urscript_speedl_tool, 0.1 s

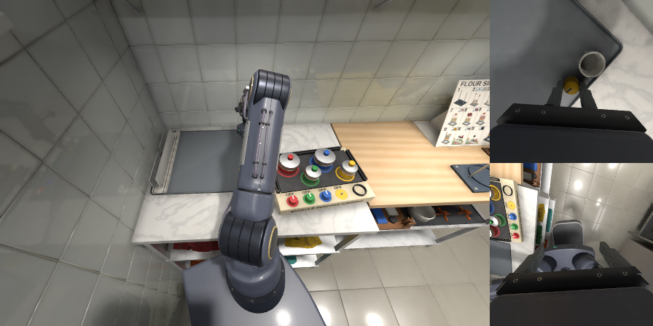R 398 254 -1, 0 100 0, 37 0 -93, 110. L 22 691 663, 0 100 0, 84 0 54, 31. Base. Head 68 52. Camera 717, 0 79 61, 100 0 0

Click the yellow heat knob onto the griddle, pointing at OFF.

speedl(in_tool([0.000, 0.000, 0.000, 0.00, 0.00, 0.00]), a=5) # right
rq_move(0) # right
speedl(in_tool([0.000, 0.003, -0.034, 0.02, -0.01, -0.01]), a=5) # left
rq_move(193) # left
set_base([0.000, 0.000, 0.00])
set_head([0.00, 0.00])
